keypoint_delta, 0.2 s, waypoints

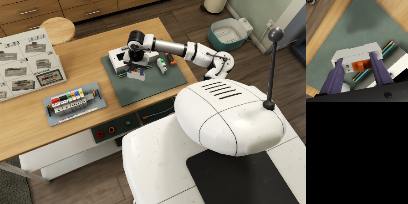R -13 948 636, 1 100 0, -97 1 23, 44. Base. Camera 1118, 7 89 44, 100 -8 0

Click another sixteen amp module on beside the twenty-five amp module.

R442500481486501492513500513 B500500500
